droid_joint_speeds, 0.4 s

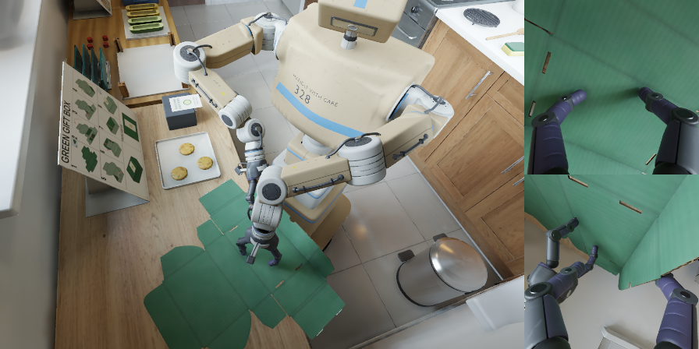R joints 93 16 -107 111 -27 -32 -18, 418 62 828, 41 66 -63, -88 10 -47, 79, tips 0 -43 146, 0 52 146. L joints 103 -6 -129 51 -63 24 -98, 531 135 769, 13 6 -99, 35 -94 -1, 70, tips 0 44 146, 0 -42 147. Torso joints 381. Base. Camera 778 284 1608, -47 -33 -82, -65 76 7

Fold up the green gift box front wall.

[0.06, -0.18, 0.12, -0.62, -0.40, 0.54, 0.39, 0.55, 0.000, 0.000, 0.000, 0.000, -0.015, -0.001, 0.00, 0.00, 0.00, 0.00, 0.00, 0.00, 0.00, 0.44, 0.000, 0.000, 0.000, 0.000, 0.000, 0.000, 0.001, 0.000, 0.000, 0.000]
